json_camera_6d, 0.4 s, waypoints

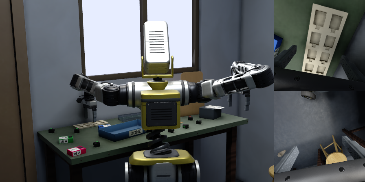R 537 81 1726, 3 99 16, -46 -14 88, 110. L -303 178 2116, 3 99 16, -58 -11 81, 110. Base. Camera 557, -3 -99 -16
{"right": {"position": [0.537, 0.081, 1.726], "rotation": [-0.890, 0.098, -0.445, -0.455, -0.135, 0.880], "gripper": 0.110}, "left": {"position": [-0.303, 0.178, 2.116], "rotation": [-0.816, 0.115, -0.566, -0.577, -0.115, 0.808], "gripper": 0.110}, "base": [0.000, 0.000, 0.000]}

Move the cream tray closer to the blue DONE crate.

{"right": {"position": [0.537, 0.081, 1.726], "rotation": [-0.890, 0.098, -0.445, -0.455, -0.135, 0.880], "gripper": 0.110}, "left": {"position": [-0.302, 0.214, 2.125], "rotation": [-0.816, 0.115, -0.566, -0.577, -0.114, 0.809], "gripper": 0.110}, "base": [0.000, 0.000, 0.000]}
